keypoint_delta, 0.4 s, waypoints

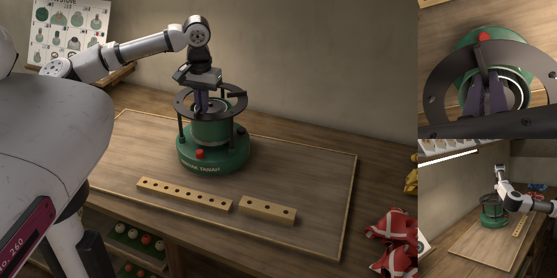R -49 553 900, 0 100 0, -92 0 39, 8. Base. Camera 779, -3 60 80, 100 5 0

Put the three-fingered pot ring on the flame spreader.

R500500500524499490476499510 B500500500
